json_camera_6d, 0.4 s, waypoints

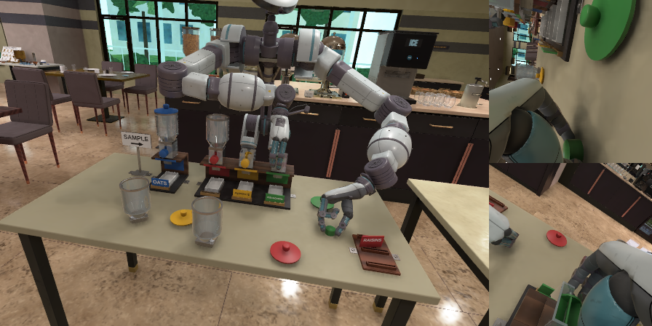R 132 -11 1034, -7 92 39, -24 36 -90, 73, tips 22 10 153, 30 108 154, 6 98 153. L 285 215 883, -32 90 -31, 93 23 -30, 12, tips 21 -34 153, 23 -79 154, 9 -54 87. Base. Camera 1316, 6 -91 -41
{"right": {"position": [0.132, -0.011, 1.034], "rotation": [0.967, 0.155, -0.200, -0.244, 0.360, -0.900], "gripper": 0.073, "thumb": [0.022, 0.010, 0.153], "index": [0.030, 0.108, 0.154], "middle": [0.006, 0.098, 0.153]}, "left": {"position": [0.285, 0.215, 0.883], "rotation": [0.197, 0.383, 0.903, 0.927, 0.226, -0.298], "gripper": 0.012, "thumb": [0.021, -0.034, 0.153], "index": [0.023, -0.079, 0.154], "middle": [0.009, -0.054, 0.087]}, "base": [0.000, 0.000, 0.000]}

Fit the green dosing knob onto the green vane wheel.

{"right": {"position": [0.132, -0.008, 1.035], "rotation": [0.967, 0.155, -0.201, -0.245, 0.360, -0.900], "gripper": 0.058, "thumb": [0.024, 0.028, 0.152], "index": [0.029, 0.090, 0.153], "middle": [0.006, 0.098, 0.153]}, "left": {"position": [0.285, 0.215, 0.883], "rotation": [0.197, 0.383, 0.902, 0.927, 0.226, -0.298], "gripper": 0.000, "thumb": [0.023, -0.051, 0.149], "index": [0.025, -0.064, 0.150], "middle": [0.009, -0.054, 0.082]}, "base": [0.000, 0.000, 0.000]}
